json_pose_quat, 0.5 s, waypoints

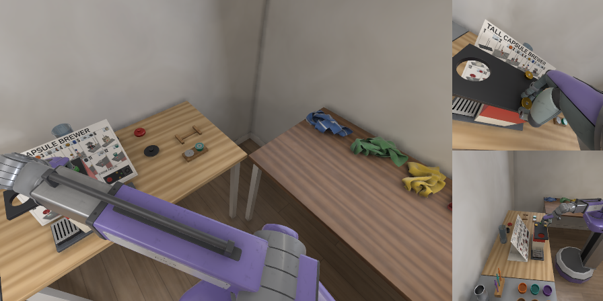R 625 360 303, 0 0 -100, 98 -20 0, 19, tips 15 30 122, 24 63 123, 6 66 123, -8 31 78, -18 32 69. Base. Camera 21 130 894, 55 -36 -75, -55 -84 0
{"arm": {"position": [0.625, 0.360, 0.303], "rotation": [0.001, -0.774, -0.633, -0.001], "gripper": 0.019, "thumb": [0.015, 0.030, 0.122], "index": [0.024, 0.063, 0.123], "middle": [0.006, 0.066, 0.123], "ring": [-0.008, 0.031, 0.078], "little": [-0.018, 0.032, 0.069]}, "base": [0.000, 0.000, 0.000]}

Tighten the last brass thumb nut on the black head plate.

{"arm": {"rotation": [0.003, -0.822, -0.570, 0.000], "gripper": 0.002, "thumb": [0.020, 0.065, 0.104], "index": [0.021, 0.045, 0.117], "middle": [0.005, 0.046, 0.114], "ring": [-0.008, 0.029, 0.070], "little": [-0.016, 0.030, 0.061]}}
